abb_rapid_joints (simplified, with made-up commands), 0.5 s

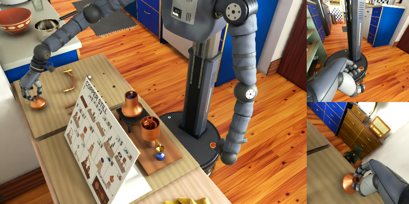R joints 54 40 -58 49 58 -41 12, 698 -407 883, 0 0 -100, 100 -6 0, 13, tips 15 32 124, 24 60 125, 6 60 125, -10 40 61, -21 40 55. L joints 9 26 -38 26 70 -81 -120, 113 367 584, -58 21 -79, 33 94 1, 37, tips 15 -21 124, 21 -72 126, 4 -73 125, -13 -73 121, -28 -75 109. Torso joints 797. Base. Camera 1017 637 1758, -53 -48 -70, -67 74 0
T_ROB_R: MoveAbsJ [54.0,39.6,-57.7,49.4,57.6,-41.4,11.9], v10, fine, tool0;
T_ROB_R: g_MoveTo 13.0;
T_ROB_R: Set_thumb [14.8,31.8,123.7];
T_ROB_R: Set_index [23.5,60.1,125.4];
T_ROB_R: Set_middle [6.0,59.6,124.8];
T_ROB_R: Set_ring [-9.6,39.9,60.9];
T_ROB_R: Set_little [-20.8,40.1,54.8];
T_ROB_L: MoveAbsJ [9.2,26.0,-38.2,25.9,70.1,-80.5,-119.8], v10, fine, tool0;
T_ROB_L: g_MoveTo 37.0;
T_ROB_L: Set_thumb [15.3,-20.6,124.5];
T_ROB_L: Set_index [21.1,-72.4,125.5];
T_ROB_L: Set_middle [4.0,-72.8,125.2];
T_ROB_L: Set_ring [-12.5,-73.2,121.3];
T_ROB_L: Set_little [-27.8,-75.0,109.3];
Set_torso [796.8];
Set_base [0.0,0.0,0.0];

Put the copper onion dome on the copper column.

T_ROB_R: MoveAbsJ [51.6,48.9,-57.2,72.1,51.7,-49.9,24.9], v200, fine, tool0;
T_ROB_R: g_MoveTo 0.0;
T_ROB_R: Set_thumb [17.4,54.0,115.5];
T_ROB_R: Set_index [21.4,48.0,121.2];
T_ROB_R: Set_middle [5.7,48.6,119.8];
T_ROB_R: Set_ring [-9.6,40.8,57.6];
T_ROB_R: Set_little [-21.1,40.9,52.0];
T_ROB_L: g_MoveTo 37.4;
T_ROB_L: Set_thumb [15.4,-20.5,124.3];
T_ROB_L: Set_index [21.0,-72.8,125.2];
T_ROB_L: Set_middle [4.1,-73.0,125.3];
T_ROB_L: Set_little [-27.8,-75.1,109.3];
